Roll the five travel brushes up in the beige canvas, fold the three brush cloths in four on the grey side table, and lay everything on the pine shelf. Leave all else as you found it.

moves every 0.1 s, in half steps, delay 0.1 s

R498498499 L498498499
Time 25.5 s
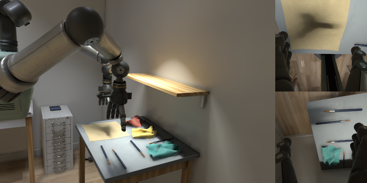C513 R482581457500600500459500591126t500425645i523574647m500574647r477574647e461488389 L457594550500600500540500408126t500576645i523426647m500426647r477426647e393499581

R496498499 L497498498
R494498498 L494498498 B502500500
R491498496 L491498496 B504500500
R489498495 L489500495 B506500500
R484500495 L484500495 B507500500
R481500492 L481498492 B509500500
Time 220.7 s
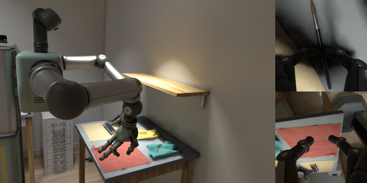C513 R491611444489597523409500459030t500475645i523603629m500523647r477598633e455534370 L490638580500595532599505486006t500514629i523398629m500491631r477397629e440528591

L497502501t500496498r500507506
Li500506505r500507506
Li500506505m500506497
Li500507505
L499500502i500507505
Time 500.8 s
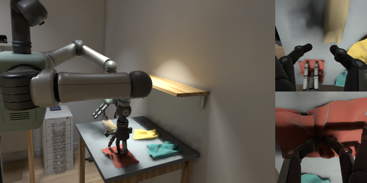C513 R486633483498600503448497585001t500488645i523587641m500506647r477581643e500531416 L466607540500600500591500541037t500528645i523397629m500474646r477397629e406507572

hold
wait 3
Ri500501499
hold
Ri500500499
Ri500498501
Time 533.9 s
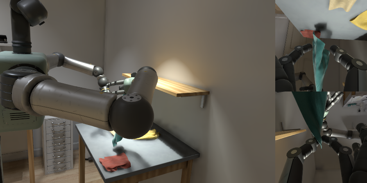C513 R487550491461534586409500459000t500492646i523577645m500507648r477577645e496537354 L465600540530567432591500541037t500528645i523397629m500474646r477397629e367529585

hold
hold
hold
hold
hold
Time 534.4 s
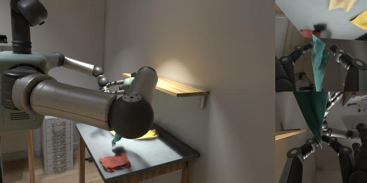C513 R487550491461534586409500459000t500492646i523577645m500507648r477577645e496537354 L465600540530567432591500541037t500528645i523397629m500474646r477397629e367529585

hold
hold
hold
hold
hold
hold
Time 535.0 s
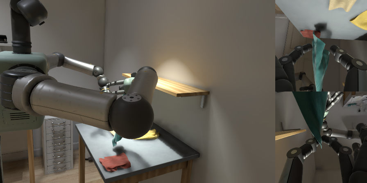C513 R487550491461534586409500459000t500492646i523577645m500507648r477577645e496537354 L465600540530567432591500541037t500528645i523397629m500474646r477397629e367529585

hold
hold
hold
hold
R498498499501494496500
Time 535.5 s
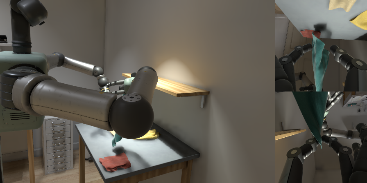C513 R487550491461534586409500459000t500492646i523577645m500507648r477577645e496537354 L465600540530567432591500541037t500528645i523397629m500474646r477397629e367529585

R496496499500486488500
R496496499500480481500
R494496498498476477500
R496494499499474476500
R494494501499474476500
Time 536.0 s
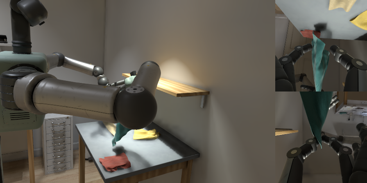C513 R486550491454541579418513445000t500492646i523577645m500507648r477577645e498533358 L465600540530567432591500541037t500528645i523397629m500474646r477397629e367529585

R493494500499474476500
R494496498499472476500e508454536
R494496498499474476500
R494494498499474476500
R493494500498474477500
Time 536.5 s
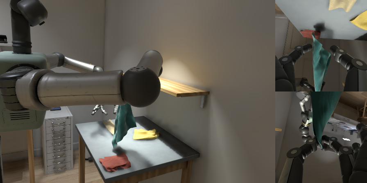C513 R485550491446553566439529427000t500492646i523577645m500507648r477577645e500523367 L465600540530567432591500541037t500528645i523397629m500474646r477397629e367529585

R493494500500476478500
R494496498500476478500
R494496498501474477500
R491494499499474476500
R491494499499474476500
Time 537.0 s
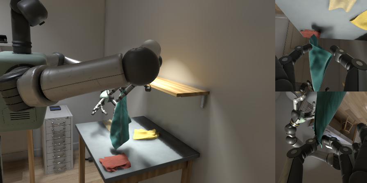C513 R483549491445565552465539415000t500492646i523577645m500507648r477577645e500511376 L465600540530567432591500541037t500528645i523397629m500474646r477397629e367529585

R493494500499474476500
R494496498499474476500t500528483
R492496497499474476500
R492496497499474476500
R492494497499474476500
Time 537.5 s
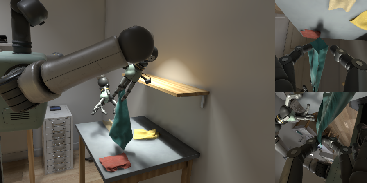C513 R482548491450577539497543410000t500492646i523577645m500507648r477577645e496498386 L465600540530567432591500541037t500528645i523397629m500474646r477397629e367529585

R494494498499474476500
R493494500499474476500
R491496499501474477500
R492496497501474477500
R492496497500474478500
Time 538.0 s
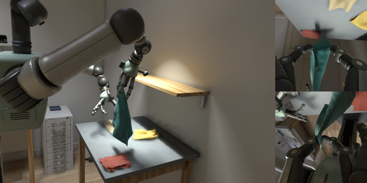C513 R481548491460588527529540413000t500492646i523577645m500507648r477577645e489486394 L465600540530567432591500541037t500528645i523397629m500474646r477397629e367529585

R492496497500476478500
R492496497501476477500
R492496497499474476500
R489494498499474476500
R489496498499474476500
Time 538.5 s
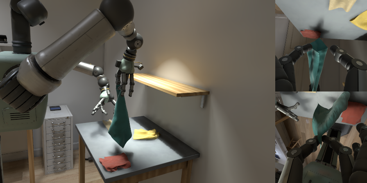C513 R479547491475595519557530423000t500492646i523577645m500507648r477577645e481476399 L465600540530567432591500540037t500528645i523397629m500474646r477397629e367529585

R492496497499474476500
R492496497499474476500
R492496497501474477500
R492496497500476478500
R492496497500480481500
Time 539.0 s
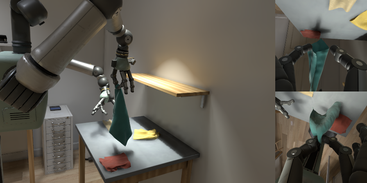C513 R478547491493599514579515440000t500492646i523577645m500507648r477577645e472469403 L465600540530567432591500541037t500528645i523397629m500474646r477397629e367529585

R493498496500484486500
R495498497500488488500
hold
hold
hold
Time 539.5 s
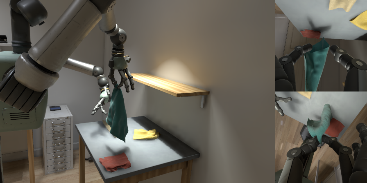C513 R477547491501599514586506449000t500492646i523577645m500507648r477577645e467465404 L465600540530567432591500541037t500528645i523397629m500474646r477397629e367529585

hold
hold
hold
hold
hold
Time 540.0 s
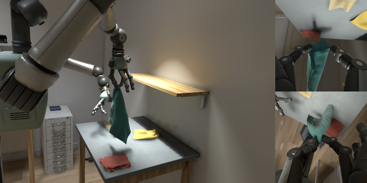C513 R477547491501599514586506449000t500492646i523577645m500507648r477577645e468465404 L465600540530567432591500541037t500528645i523397629m500474646r477397629e367529585

hold
R499498494
hold
hold
hold
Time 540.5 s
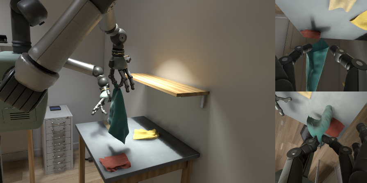C513 R477546491501599514586506449000t500492646i523577645m500507648r477577645e468465403 L465600540530567432591500541037t500528645i523397629m500474646r477397629e367529585

hold
hold
hold
hold
hold
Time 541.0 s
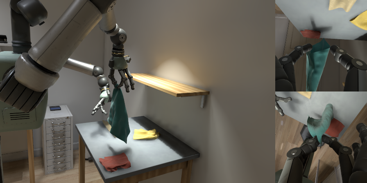C513 R477546491501599514586506449000t500492646i523577645m500507648r477577645e468465403 L465600540530567432591500541037t500528645i523397629m500474646r477397629e367529585

hold
hold
hold
hold
hold
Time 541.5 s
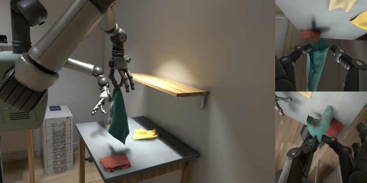C513 R477547491501599514586506449000t500492646i523577645m500507648r477577645e468465403 L465600540530567432591500541037t500528645i523397629m500474646r477397629e367529585

hold
hold
hold
hold
hold
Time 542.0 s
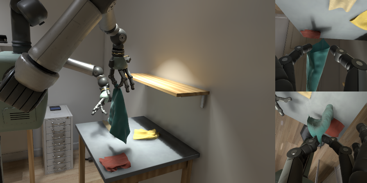C513 R477547491501599514586506449000t500492646i523577645m500507648r477577645e468465403 L465600540530567432591500541037t500528645i523397629m500474646r477397629e367529585

hold
hold
hold
hold
hold
